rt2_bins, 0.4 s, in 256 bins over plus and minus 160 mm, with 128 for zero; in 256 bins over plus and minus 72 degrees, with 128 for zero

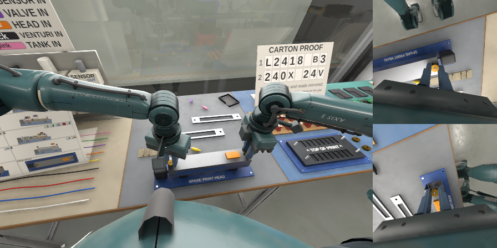R 354 -249 893, -1 0 -100, -100 9 1, 18. L 353 3 895, 0 1 -100, 46 89 1, 18. Base. Head -8 45. Camera 110 -12 1298, 70 -10 -71, -14 -99 0

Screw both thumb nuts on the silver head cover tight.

0 128 128 128 128 128 128 179 128 128 128 128 128 128 179 128 128 128 128 128
